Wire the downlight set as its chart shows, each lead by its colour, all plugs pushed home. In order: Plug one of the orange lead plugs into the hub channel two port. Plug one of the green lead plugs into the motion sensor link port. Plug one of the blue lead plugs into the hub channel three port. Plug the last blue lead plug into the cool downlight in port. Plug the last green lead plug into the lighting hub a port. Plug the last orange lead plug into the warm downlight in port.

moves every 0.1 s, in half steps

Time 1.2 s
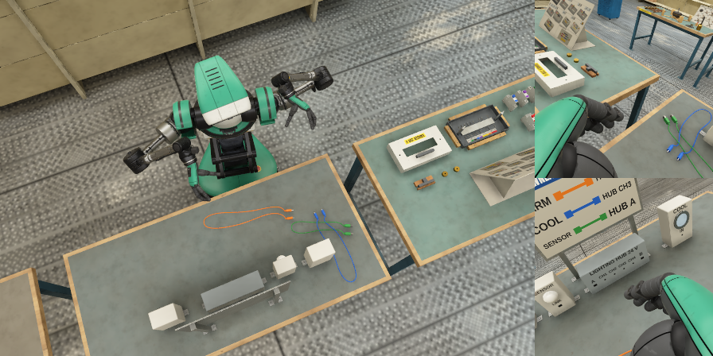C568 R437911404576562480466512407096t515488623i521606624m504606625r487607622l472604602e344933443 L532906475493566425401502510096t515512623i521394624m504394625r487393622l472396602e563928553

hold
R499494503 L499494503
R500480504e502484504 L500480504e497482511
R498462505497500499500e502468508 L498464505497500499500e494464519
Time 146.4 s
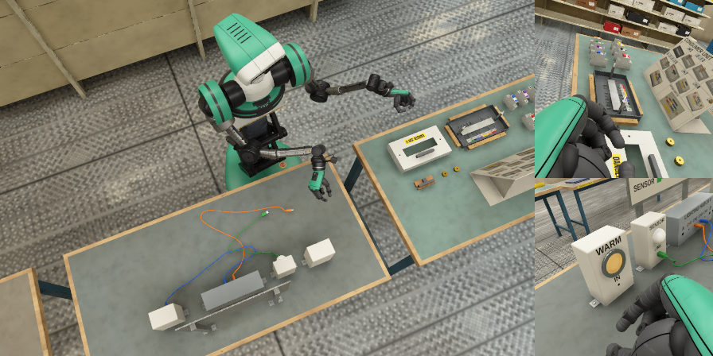C568 R567945404554570453437497423006t515532625i516562625m506544574r490540566l479539559e480940461 L663923505542558430414501450006t518468606i518438608m506457574r490460566l478461560e567955554

B510548535
B511554540
B512557543
B512558544
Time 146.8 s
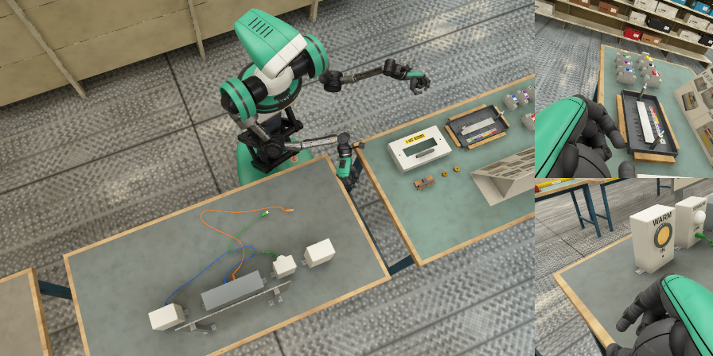C568 R603945422558570459445497416006t515532625i516562625m506544574r490540566l479539559e508940468 L687924533549558434420500441006t518468606i518438608m506457574r490460566l478461560e584955570

B511556542
B511553539
B510547534
B508538528
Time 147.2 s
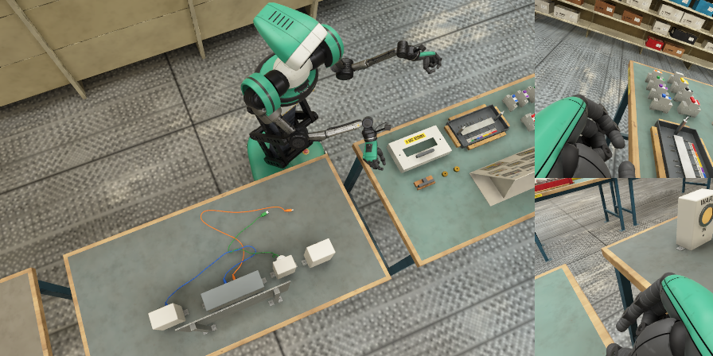C568 R635945444562570466455496411006t515532625i516562625m506544574r490540566l479539559e535940479 L706924564556558440427500432006t518468606i518438608m506457574r490460566l478461560e600955589

B506527520
B503515512
hold
hold
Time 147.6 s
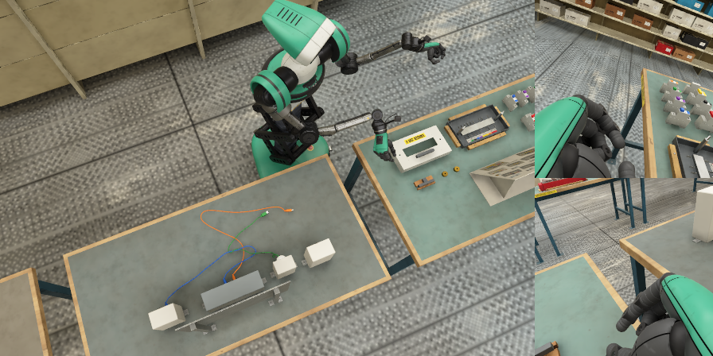C568 R645945453563570468459496409006t515532625i516562625m506544574r490540566l479539559e544940484 L712924576558558442429500429006t518468606i518438608m506457574r490460566l478461560e604955596

hold
hold
hold
hold
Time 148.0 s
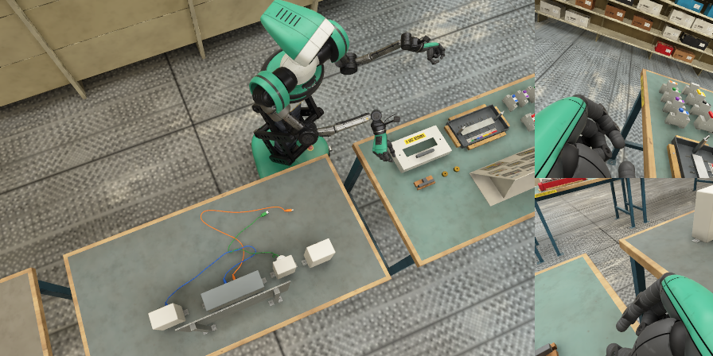C568 R645945453564570469459497409006t515532625i516562625m506544574r490540566l479539559e544940483 L711924575558558442429500429006t518468606i518438608m506457574r490460566l478461560e604955596

hold
hold
hold
hold
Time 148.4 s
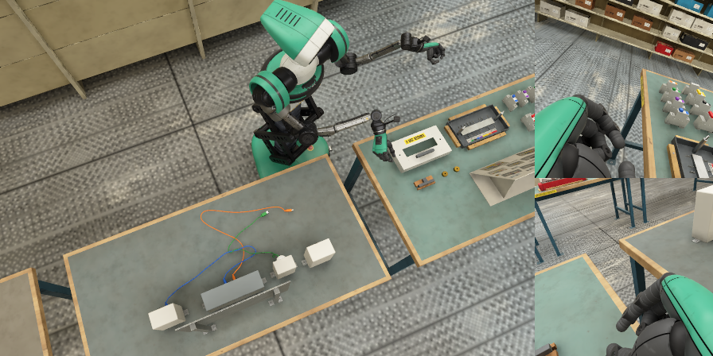C568 R644945452564570468459497409006t515532625i516562625m506544574r490540566l479539559e544940483 L711924575558558442429500429006t518468606i518438608m506457574r490460566l478461560e604955596

R458500484501492502500t500497500i500503500e458516454
R416500470501484502500t500493500i500506500e416528413
R390502458502480504500e391532408
R390502458503480505500e389530432
